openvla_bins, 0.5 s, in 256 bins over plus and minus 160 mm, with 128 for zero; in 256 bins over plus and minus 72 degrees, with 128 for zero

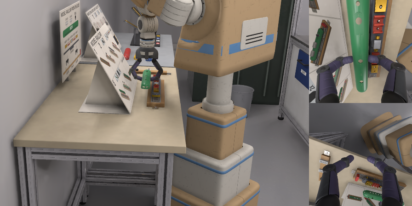R 159 -199 1849, -4 94 34, 33 33 -88, 33, tips 0 -25 146, 0 25 146. L -35 -90 1664, -3 94 34, 100 4 0, 30, tips 0 24 129, 0 -23 130. Base. Camera 548, 4 -94 -34

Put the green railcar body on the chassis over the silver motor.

128 128 128 128 128 128 67 128 128 128 128 128 128 158 129 147 129 129 129 30 128 128 128 128 128 128 128 128 128
